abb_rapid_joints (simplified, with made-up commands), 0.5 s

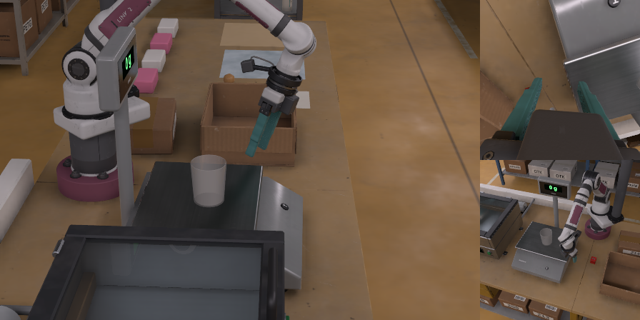R joints -36 37 89 -30 86 -7, 312 205 1000, -21 -25 -95, 36 -92 16, 52. Camera 1400 -836 1726, -66 60 -45, 67 74 1
MoveAbsJ [-36.3,37.2,88.8,-29.8,85.9,-6.6], v10, fine, tool0;
g_MoveTo 52.2;

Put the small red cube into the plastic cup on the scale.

MoveAbsJ [-45.7,18.5,124.5,-14.2,49.2,-1.1], v300, fine, tool0;
